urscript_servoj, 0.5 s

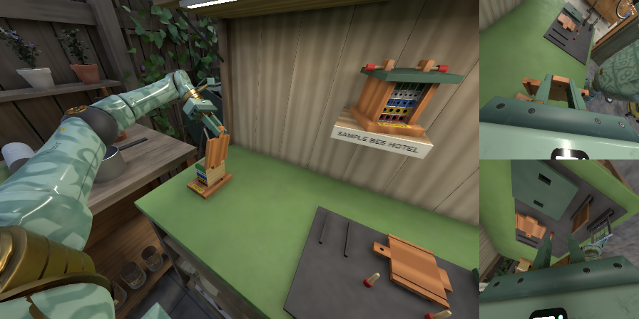R joints 115 78 -98 87 -96 111 -155, 462 -424 1038, 1 47 -88, -76 -57 -31, 31. L joints 110 61 -92 59 -78 123 -107, 531 375 1116, -2 -80 -60, -94 -18 28, 30. Torso joints 284. Base. Head 34 34. Camera 162 49 1337, 68 46 -57, 56 -83 0
servoj([2.0134, 1.3541, -1.7140, 1.5241, -1.6734, 1.9444, -2.7078]) # right
rq_move(184) # right
servoj([1.9245, 1.0681, -1.5974, 1.0292, -1.3664, 2.1382, -1.8632]) # left
rq_move(187) # left
set_torso([0.284])
set_base([0.000, 0.000, 0.0000])
set_head([0.5894, 0.6020])

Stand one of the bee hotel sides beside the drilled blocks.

servoj([2.0131, 1.3537, -1.7142, 1.5232, -1.6733, 1.9448, -2.7085]) # right
servoj([1.8234, 1.0586, -1.5954, 0.9493, -1.3660, 2.1746, -2.3646]) # left
rq_move(255) # left
